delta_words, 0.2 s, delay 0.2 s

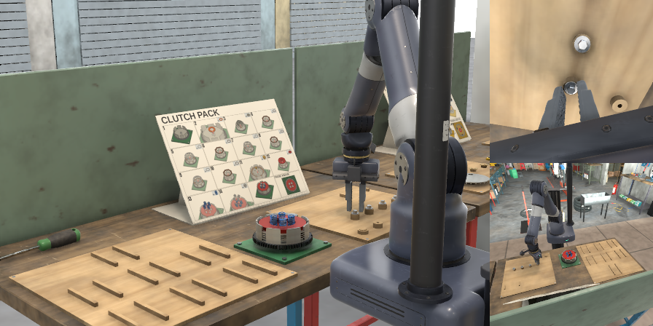R 270 520 1691, 0 100 0, 96 0 -28, 19. Base. Camera 1422, 0 23 97, 100 2 0

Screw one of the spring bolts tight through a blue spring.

R down 4 close 19 B500500500
